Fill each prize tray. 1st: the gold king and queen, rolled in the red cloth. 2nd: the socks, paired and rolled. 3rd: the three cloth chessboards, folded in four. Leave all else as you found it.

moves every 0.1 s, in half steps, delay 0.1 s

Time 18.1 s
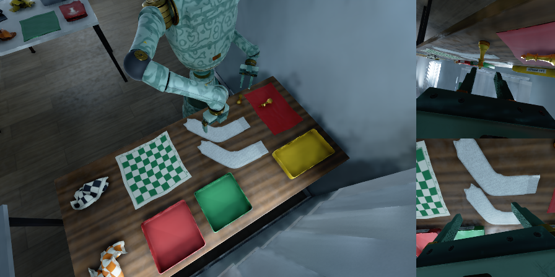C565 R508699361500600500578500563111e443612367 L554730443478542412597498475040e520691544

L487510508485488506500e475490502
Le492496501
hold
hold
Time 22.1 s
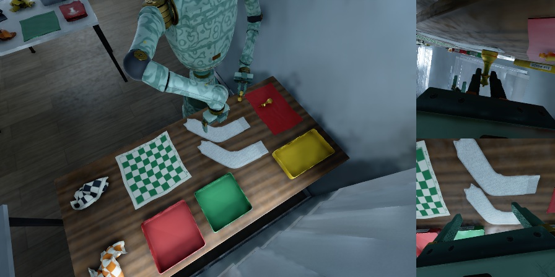C565 R507698361500600500578500563111e443612367 L547730430484531406599499483020e572687547

hold
hold
L500498502
hold
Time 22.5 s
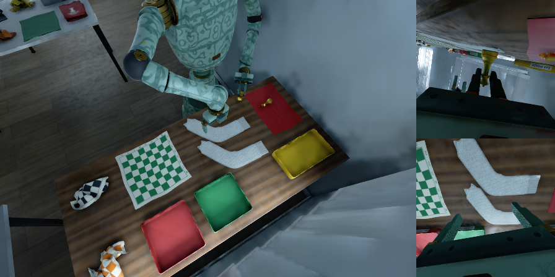C565 R508699361500600500578500563111e443612367 L548730429484530406599500483020e572687547

hold
L496500497
L491500494
L487500492
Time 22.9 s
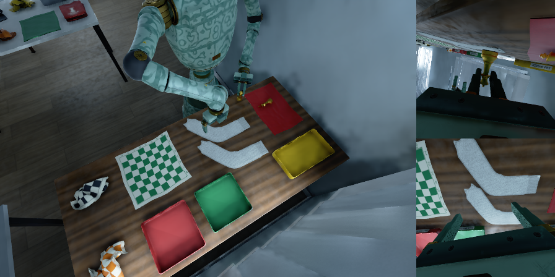C565 R508699361500600500578500563111e443612367 L547730429484530406599500484020e572687546

L489500494
hold
hold
hold
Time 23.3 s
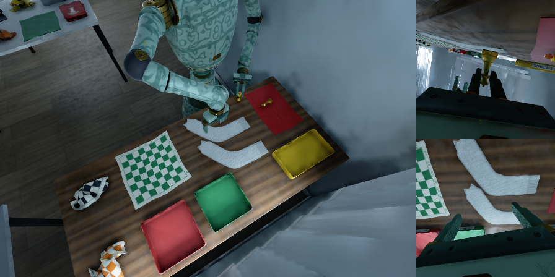C565 R508699361500600500578500563111e443612367 L545730428484530406599500483020e572687545

hold
B501497503
B503487511
B505475522
B507464533
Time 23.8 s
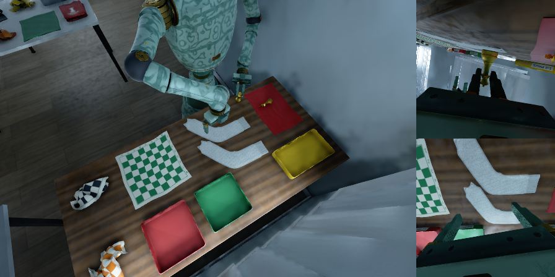C565 R509698359500600499576501565111e443612365 L545730427486530406599501486020e570687544

B510455541
B512449546
B513447548
B512447548
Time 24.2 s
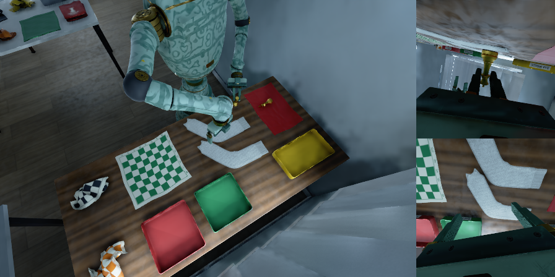C565 R513699346500600499568500574111e447612346 L540730418498530405600500498020e552687539

B511451544
B510457538
B508467530
B505478520
